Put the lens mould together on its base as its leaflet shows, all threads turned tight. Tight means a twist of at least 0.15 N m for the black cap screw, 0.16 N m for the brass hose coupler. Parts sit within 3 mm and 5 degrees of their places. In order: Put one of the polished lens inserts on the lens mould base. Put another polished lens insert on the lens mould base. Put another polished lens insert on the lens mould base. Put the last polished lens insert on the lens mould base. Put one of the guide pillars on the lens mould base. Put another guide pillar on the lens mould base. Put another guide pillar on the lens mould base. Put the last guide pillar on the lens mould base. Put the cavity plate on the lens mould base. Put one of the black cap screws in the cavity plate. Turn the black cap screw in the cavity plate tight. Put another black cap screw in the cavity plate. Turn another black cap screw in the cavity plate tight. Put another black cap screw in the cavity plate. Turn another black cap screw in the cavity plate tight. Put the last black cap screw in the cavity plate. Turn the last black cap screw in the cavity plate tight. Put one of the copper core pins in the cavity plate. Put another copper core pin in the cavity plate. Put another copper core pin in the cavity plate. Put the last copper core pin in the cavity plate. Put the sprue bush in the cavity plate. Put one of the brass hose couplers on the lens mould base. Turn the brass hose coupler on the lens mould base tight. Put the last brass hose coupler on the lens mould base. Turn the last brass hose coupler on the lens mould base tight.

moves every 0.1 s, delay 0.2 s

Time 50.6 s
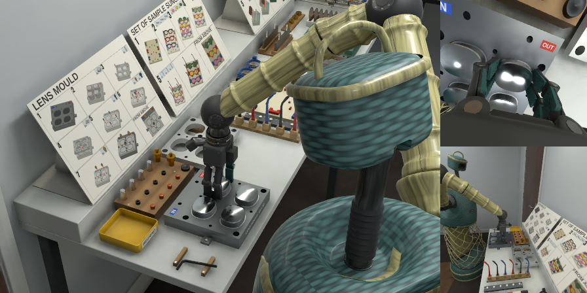C536 R498765570500600500540500592064e592631546

R500502498501500500511
hold
hold
hold
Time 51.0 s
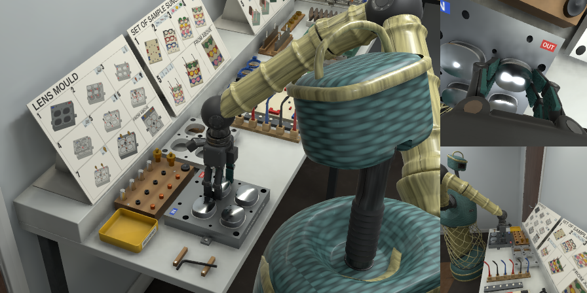C536 R498765569500600501540500592069e592631546

hold
hold
R499486499500501500500
R495473498
R481473496500501500500e487502500
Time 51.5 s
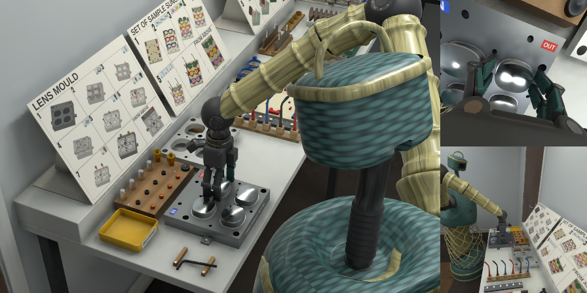C536 R498765569500600501540499592076e592631546

R465483493e470509503
R454493492e458514504
R451496491500500500460e454516504
R451496491500500500460e453518503
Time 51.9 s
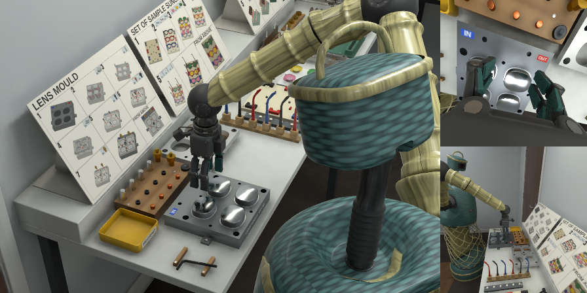C536 R487755568500600500541500591076e588628543

R452496491500500500460e454519501
R451497491501500501470e455520500
R451497491e456521499
R452496491e455522498
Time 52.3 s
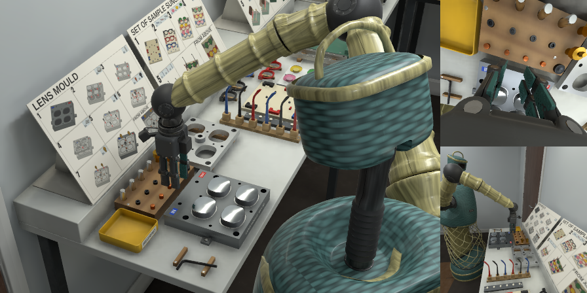C536 R466753564501600500541499591030e571631542

R453497491e456524497
R457499492
R464503493
R478510495
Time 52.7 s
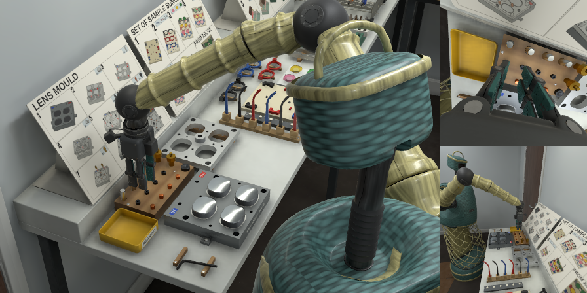C536 R445752561500600501541499591028e554635539

R491515498
R499511500
hold
hold
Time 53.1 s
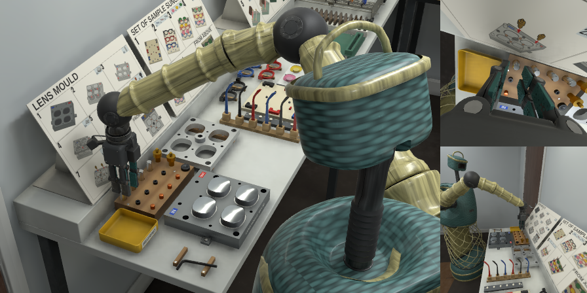C536 R437756560500600501541499591028e544640537

R501500498500500500500
hold
hold
hold
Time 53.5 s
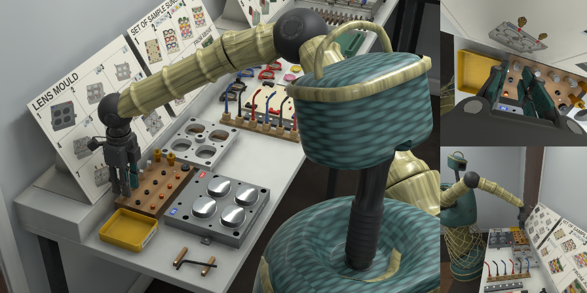C536 R437756559500600501541499591028e543640537

hold
R501505500
R502511501500501500500
R502514500e494522509
R501511499e495521508
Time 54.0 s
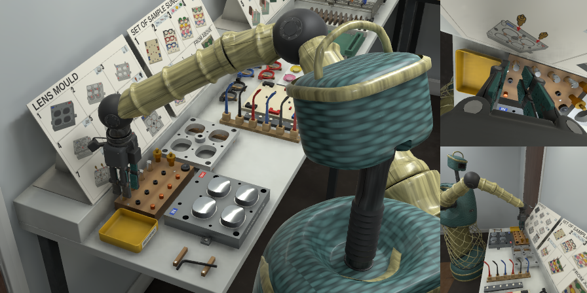C536 R437758560500600501541499591028e543641537

R501507499e494517506
Re494514504
hold
R501500499500500500472
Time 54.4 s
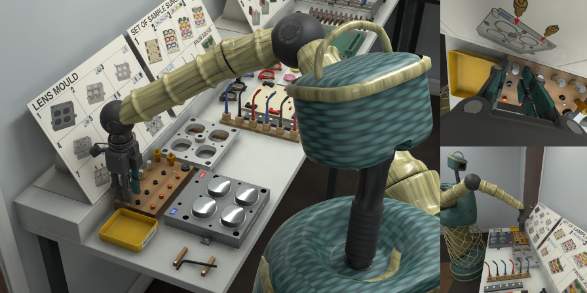C536 R438762560500600500542500591028e543644539

hold
hold
hold
hold
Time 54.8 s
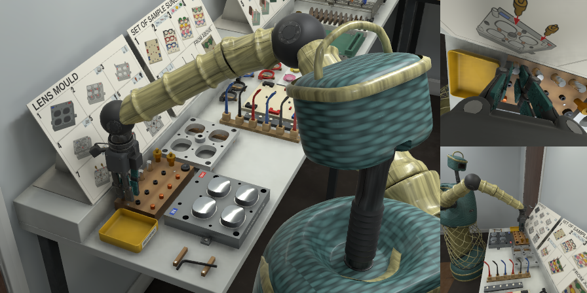C536 R438762560500600500542500591015e543644539

hold
R500487499
R501474498
R505465496
R512465493
R528476487e523488504
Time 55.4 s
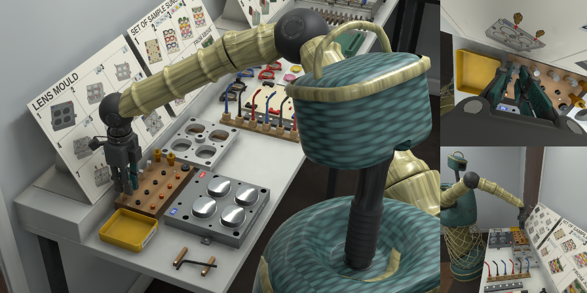C536 R438755560500600500542500591015e544641538

R543490480
R551498477
R552499475
R551500474e534489504
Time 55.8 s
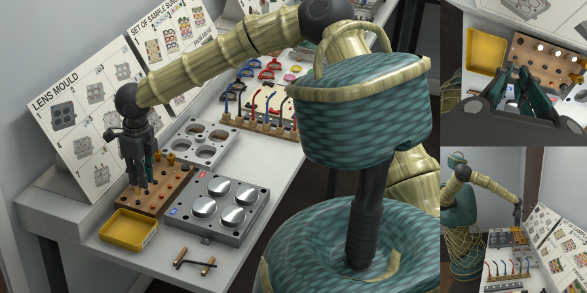C536 R451747554500600501542499591015e555630536

R551500475e534492505
R552501476
R552500476
R551500475
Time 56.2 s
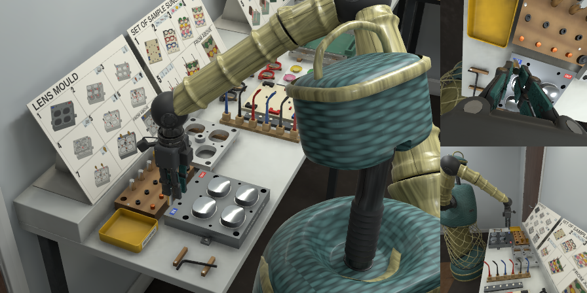C536 R473746543499600501542499591015e572620535

R550500474e533494500
R551500475
R549501477
R542503480
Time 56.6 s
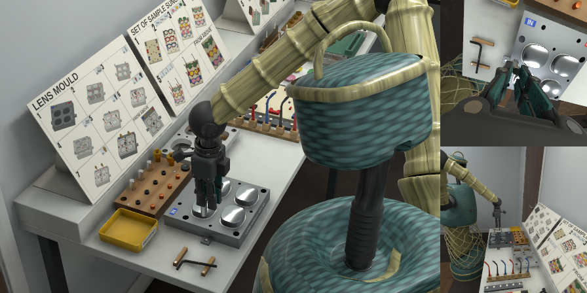C536 R495746533500600501542499591015e588611531

R532506483e517504504
R519512490e504510510
R508517496e491512512
R502513499e489511512
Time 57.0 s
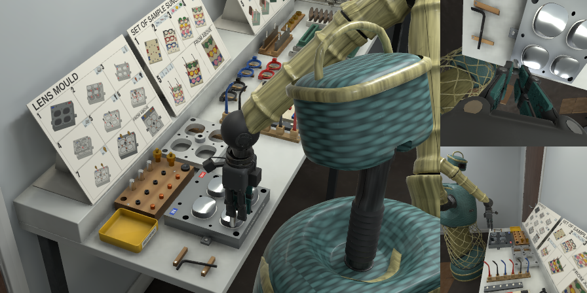C536 R511748525500600501542499591015e600607527

Re493510510
hold
hold
hold
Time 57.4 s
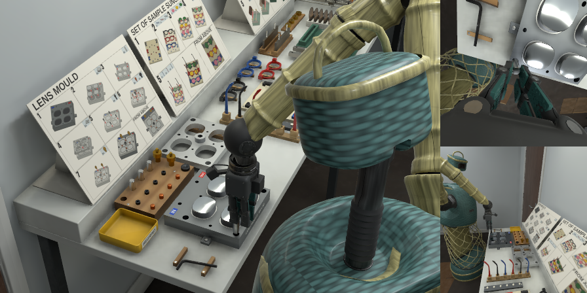C536 R512752525500600500542500591015e598608528

hold
hold
R500503499
R499506499
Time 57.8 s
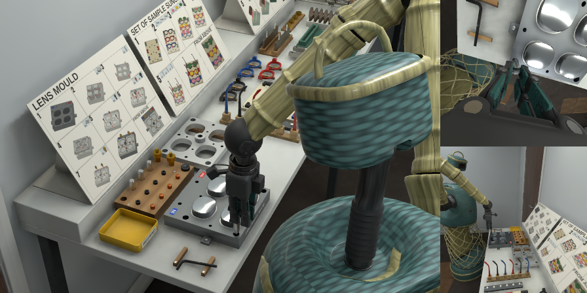C536 R512752525500600500542500591015e599608528

R499508499
R500507499
hold
hold
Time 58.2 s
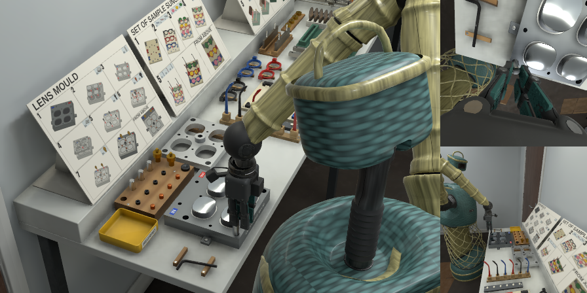C536 R512755525501600500542499591015e597609529

hold
R500505499
R500510499
R500511499
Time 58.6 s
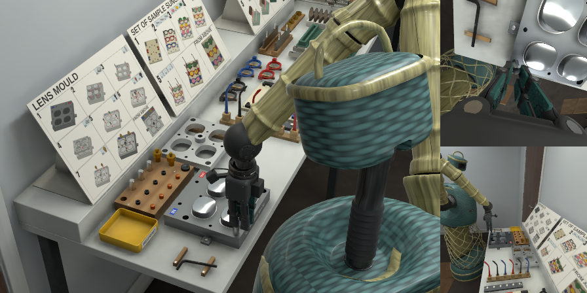C536 R512755525500600500542499591015e596609529

R500508498
R500504498
hold
hold
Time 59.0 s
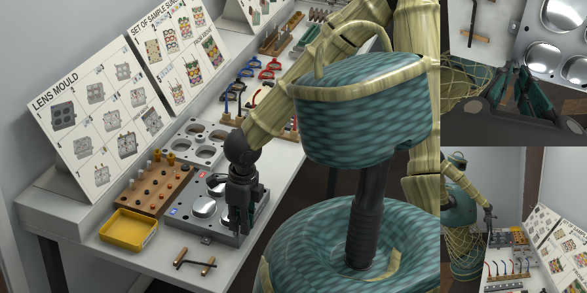C536 R512759525500600501542499591015e593610529

R500502499499500500511
hold
hold
hold
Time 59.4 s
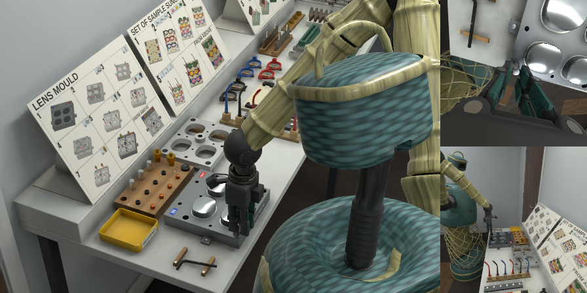C536 R512759525500600500542500591025e592610529

hold
R501500499
hold
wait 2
R496488501
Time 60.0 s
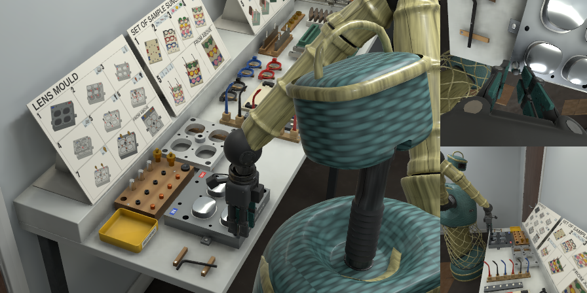C536 R512759525500600500542500591026e593610530

R489477506
R475481515e496513511
R462494523500500500503e480523520
R455501528500500500503e470527522
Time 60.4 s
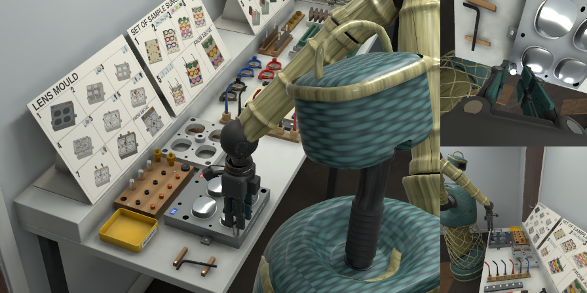C536 R509753528500600500542500591026e595609529

R454500529e467526520
R455498528e467527518
R455499528e466528516
R455500528e465529515
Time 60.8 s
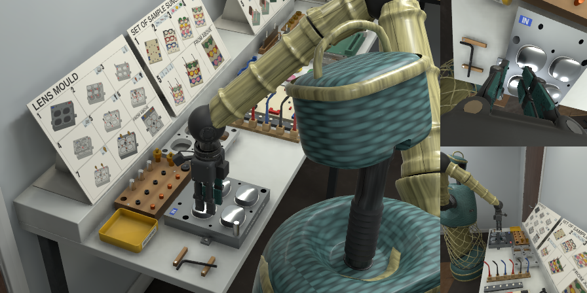C536 R490752540500600500542500591029e586616534

R455500529e464530515
R455499528e464531513
R455499528e463533511
R455499528e462534510
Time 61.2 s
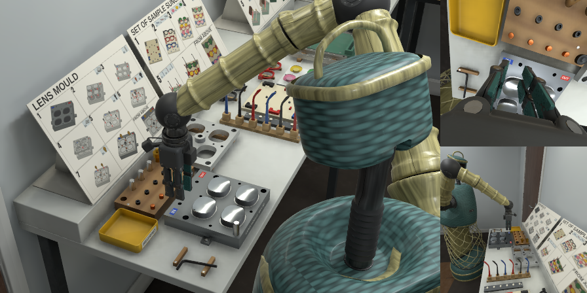C536 R470751552501600499542500591029e573624538

R456499528e461535509
R459501526
R464505522
R477511514
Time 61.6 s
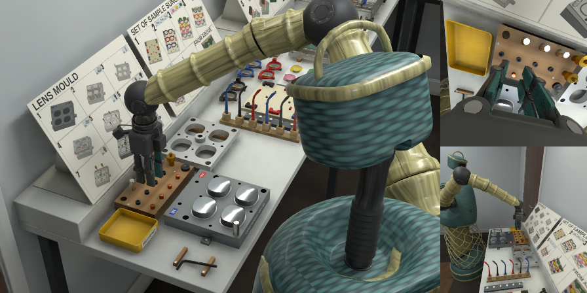C536 R451751565501600499542500591029e559634541

R491517505
R498512501
hold
hold
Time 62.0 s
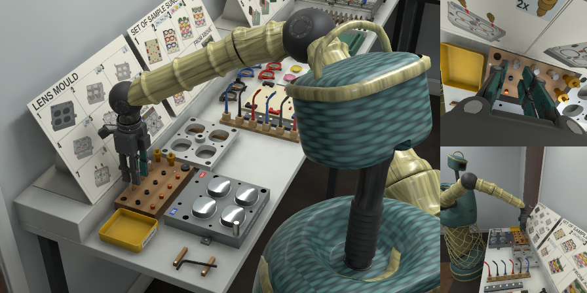C536 R442756570500600500542500591029e549642541

R501501498
hold
hold
hold
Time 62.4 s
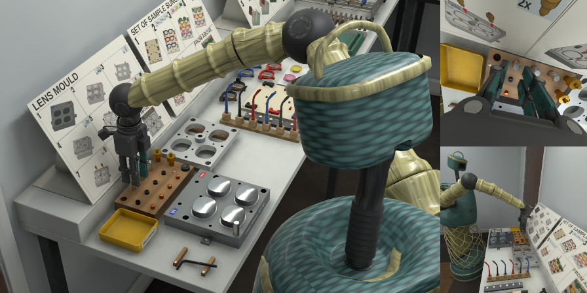C536 R442756570500600500542500591029e548643541

R501506500
R502512500500499500500
R501514500e493523508
R501512499
R501507499
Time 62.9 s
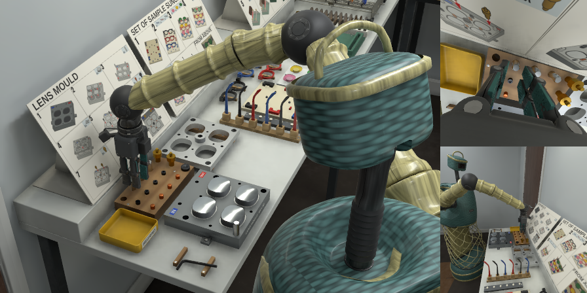C536 R442758570500600500541500591029e548644542

hold
hold
R501500499500500500471
hold
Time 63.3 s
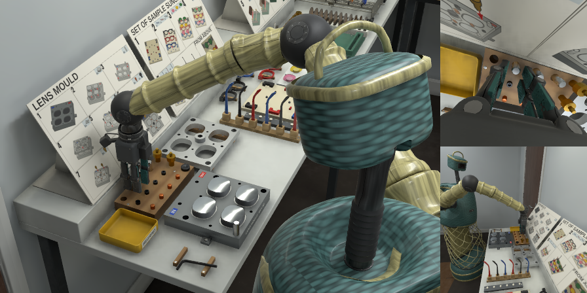C536 R442762570500600500541500591029e548646542

hold
hold
R500500499
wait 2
R501489499
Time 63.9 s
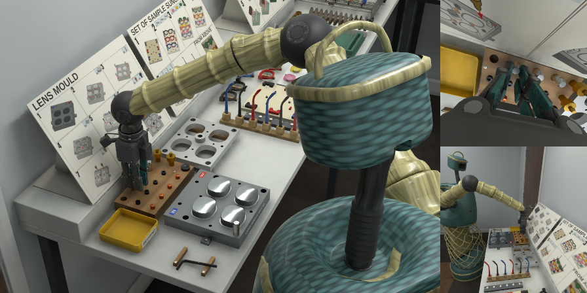C536 R442762570500600500541500591015e548646543

R501477499
R501467498
R505467495e505495500
R517476485e514491501
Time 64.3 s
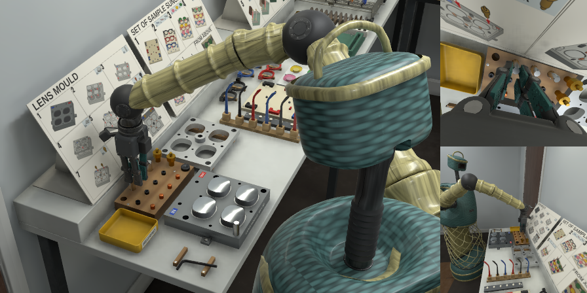C536 R443755570500600500541500591015e549643542

R530487475e521487501
R538494470e525486501
R540497468e525487501
R540500468e523489500
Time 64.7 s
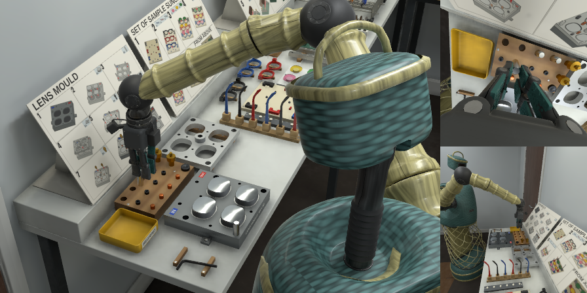C536 R451747563500600500541500591015e557634540

R539501468e522490500
R538500469e521491500
R536501471e519492499
R529504475e513498501
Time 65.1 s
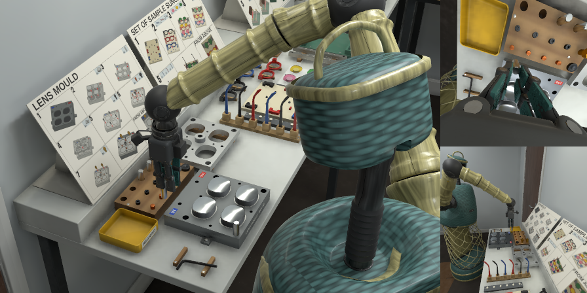C536 R468746550499600500541500591015e570624537

R522508482
R512513490
R505516495
R501511498
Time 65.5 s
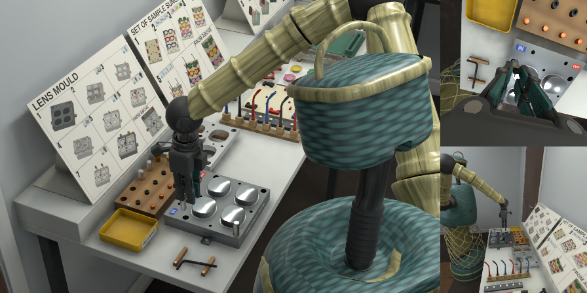C536 R480749541500600500541500591015e578618534

hold
hold
hold
hold
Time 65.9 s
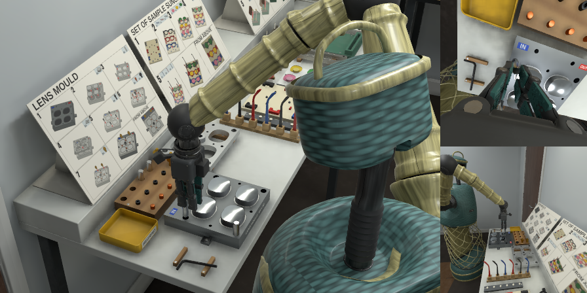C536 R480752541500600500541500591015e576619535

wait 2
R500503498
R500506498
R500507498
R501506499
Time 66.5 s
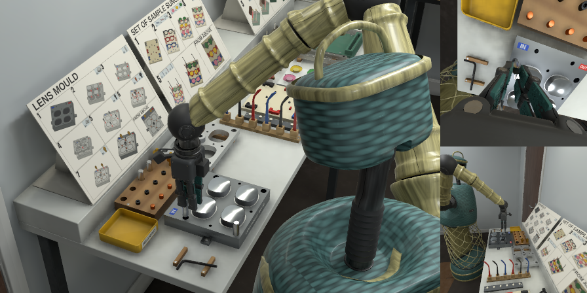C536 R480753540500600500541500591015e576619535

R501504499
hold
hold
hold
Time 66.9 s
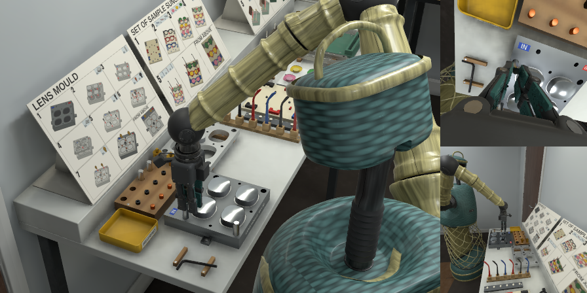C536 R480755540500600500541500591015e575620535

R500504499
R500509499
R500511499
R500508499e495515510
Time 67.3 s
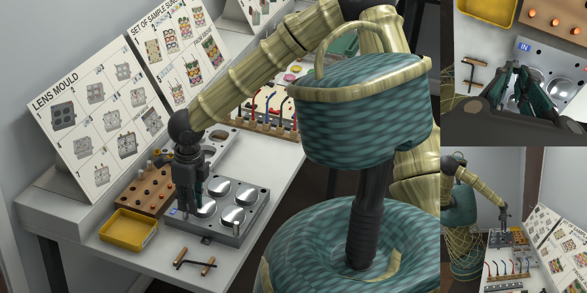C536 R480756540500600500541500591015e574620535

Re497514510
hold
R500502499
hold
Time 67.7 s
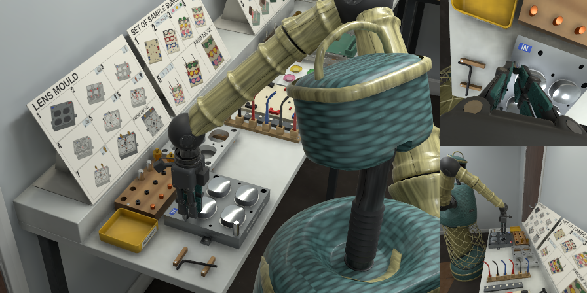C536 R480759540500600500541500591015e573622536

R500502499500500500511
hold
hold
hold
R501500498
